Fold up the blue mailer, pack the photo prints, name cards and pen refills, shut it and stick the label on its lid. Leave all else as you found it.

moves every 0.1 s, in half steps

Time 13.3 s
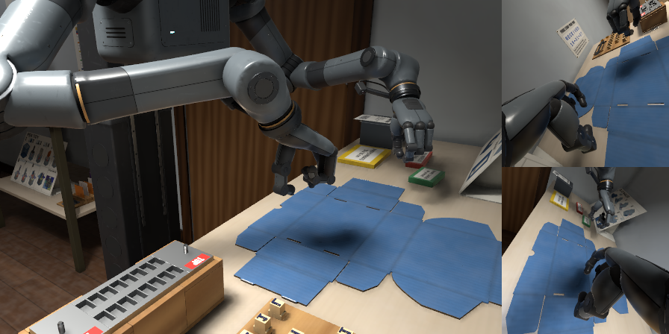C520 R521571402500600500588500548021t517520608i526572609m506544575r487540567e412527380 L581575448500599484495516599021t517480608i526428609m506456575r487460567e527541549

R540508537502476499500 L524520525497522499500
R520502519 L512508514
R502500503500498500500 L501502502500502500500
L496498500
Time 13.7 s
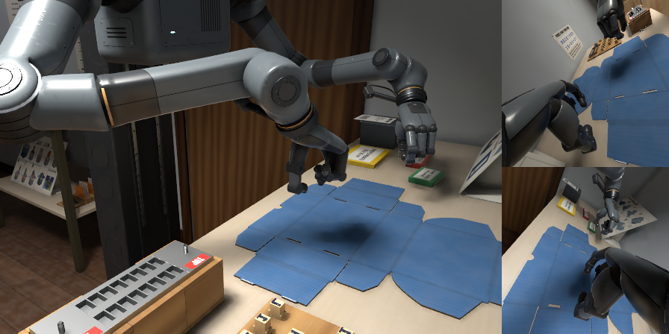C520 R526572407500600500582500557022t517520607i526572609m506544575r487540567e420528380 L584578451499599483505517598021t517480607i526428609m506456575r487460567e530539550

hold
hold
R507520505500494500500t500497500i500503500 L503516489500506500500
R513540506500488500500t500492503i501509503 L505528476500514500500
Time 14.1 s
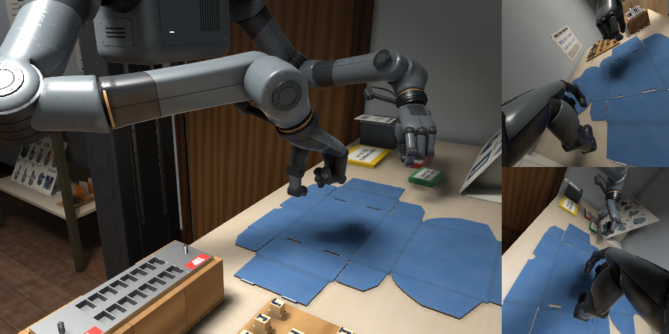C520 R527574408500600500581500558023t517519607i526573609m506544575r487540567e420529380 L584579451499599483507517598021t517480607i526428609m506456575r487460567e530539549

R514548508500484500500t500487511i501513511 L506532471500518500500
R514546508500484500500t500489512i501510511 L506532474500516500500
R511540507502488499500i500504507 L504532475500516500500
R506536506500492500500i500502503 L504530475500516500500
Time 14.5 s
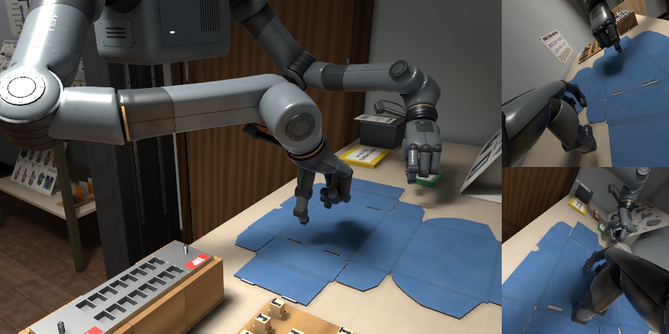C520 R530585409500600500574500567043t517506620i527586621m506544575r487540567e425531381 L585587444496599483521517596021t517480607i526428609m506456575r487460567e534538541

R505534504500494500500t500498501 L506528474500516500500
R505532504499494498500 L504532475500516500500
R504528502 L503536482505510497500
R501526502 L498540489511502496500
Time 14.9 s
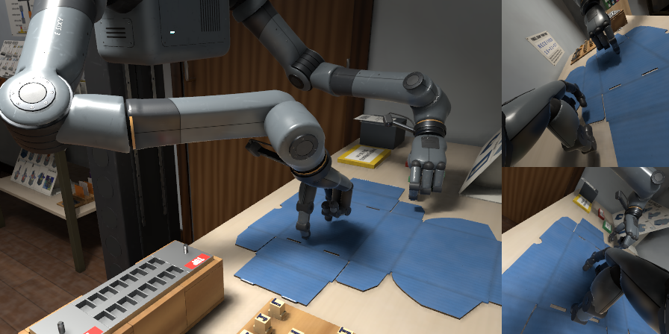C520 R531591410500600500572500570045t517504620i527587622m506544575r487540567e427533383 L585594439495599487530514594021t517480607i526428609m506456575r487460567e538536532

R498524501 L497536495510500497500
R500522500 L496530498
R499518498i500501500
Rt500501500 L500514500t500500501
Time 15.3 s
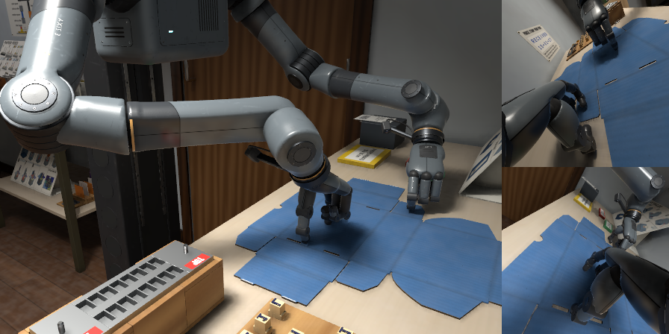C520 R531593410501600500572499570045t517504620i527587622m506544575r487540567e428533383 L585598439497599489531511595021t517479606i526428609m506456575r487460567e538536529

hold
L499512498
R499516498501500502500t500501501 Lt500501502
Ri500502501 L499508498
L498506497
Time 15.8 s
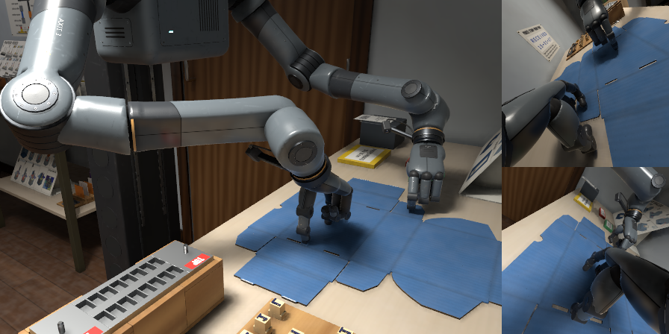C520 R531593410500600500572500570044t517505621i527587622m506544575r487540567e428533383 L585598439497599490531511595021t517479607i526428609m506456575r487460567e538536529

L494506490t501501502
L488508484
L487508482
Ri500503500 L488508484
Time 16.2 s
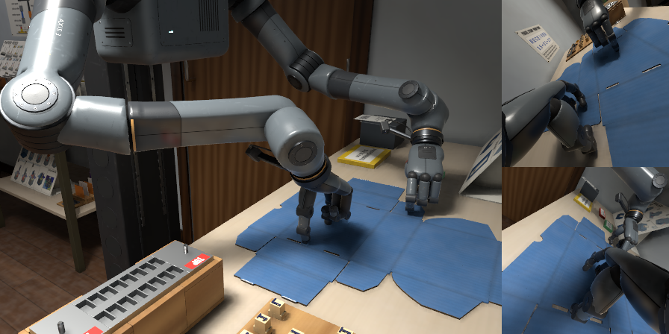C520 R531593410501600500572500570044t517505621i527587622m506544575r487540567e428533383 L583597437497599490531511595022t517480608i526428609m506456575r487460567e538537529

Rt499501499
L496506493
L497498495495500503500
L498490497489500504500t501498500
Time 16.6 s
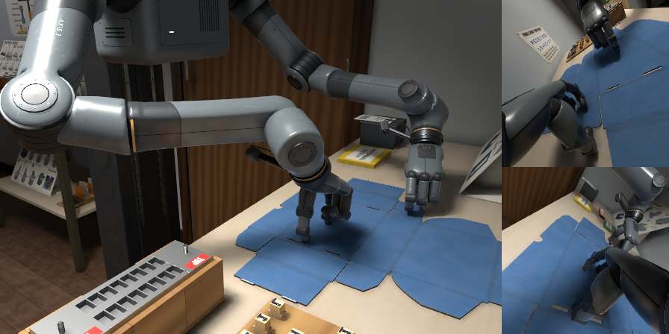C520 R531593410501600500572499570045t517504620i527587622m506544575r487540567e428533383 L582597436497599489531511594023t517482609i526428609m506456575r487460567e537537529

Ri500503500 L498482497484498505500
L498478497482498506500
Ri500503500 L496476493485500506500t502496499
L494474490489500504500t502496498
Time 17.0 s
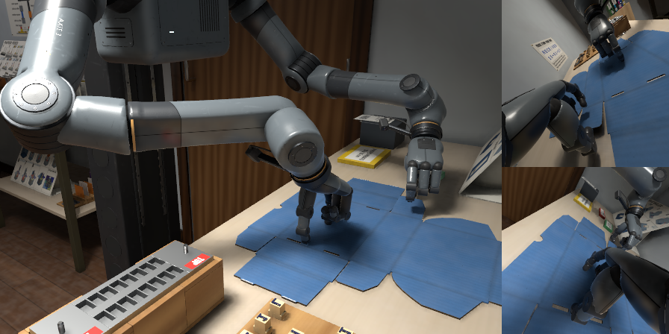C520 R531593410500600500572500570045t517504620i527587622m506544575r487540567e428533383 L582592435493597477530524593024t517483609i526428609m506456575r487460567e536538531

L492472486491500505500t502495498
L488470484t502494498
L484472477
Ri500504501 L481476472502500499500t502494499
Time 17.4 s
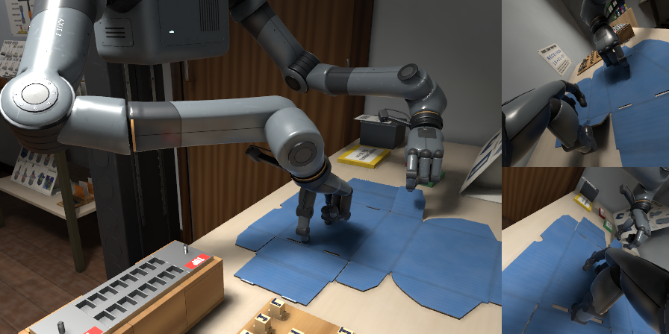C520 R531593410500600500572500570045t517504620i527587622m506544575r487540567e428533383 L580585433492597475529526592022t517481607i526428609m506456575r487460567e536538532

Rt499501501 L477478467503500501500
L474482462504500500500t502495500
L472492459504500500500t502498500
L473500458504500500500
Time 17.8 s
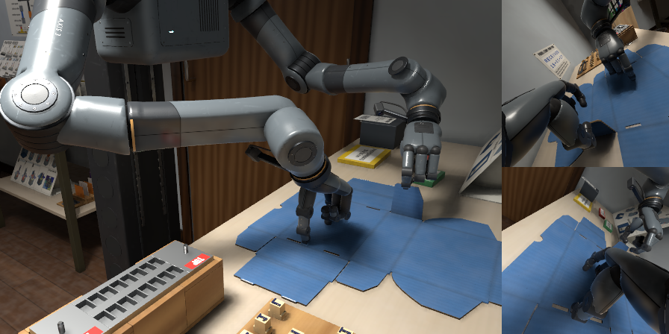C520 R531593410500600500572500570044t517505621i527587622m506544575r487540567e428533383 L574581425493597478530523593017t518475606i526428609m506456575r487460567e536538529

L474510459504500500500t501502502
L475518461504500500500t500503502
Ri500504500 L478528466504500500500t499504502
Rt498500499 L482532469503500498500t499503501
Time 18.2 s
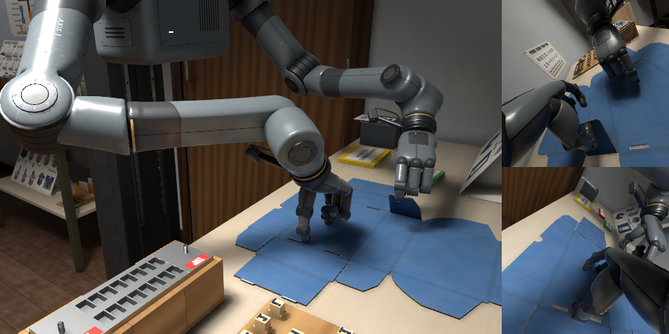C520 R531593410500600500572500570044t517505621i527588622m506544575r487540567e428533383 L569585417494598481530520593020t518478608i526428609m506456575r487460567e535538523

L486536476503498498500t499502501
Ri500504499 L488538479503498498500t499502501
L492540486
L496538489
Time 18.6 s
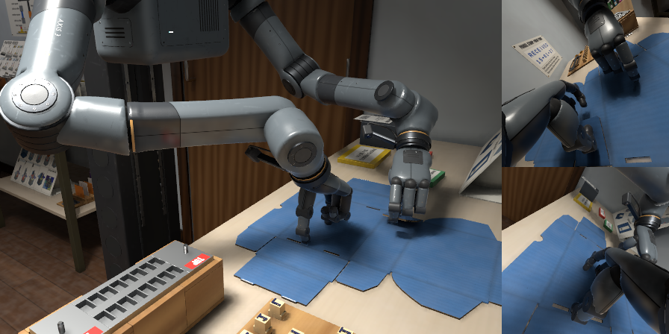C520 R531593410500600500572500570045t517505620i527588621m506544575r487540567e428533383 L566593414495599484530517594022t517480608i526428609m506456575r487460567e534539519

L499524494t500501500
Rt498500500 L501502497
R500516500i500503501 L502462499
L501422502t500500499
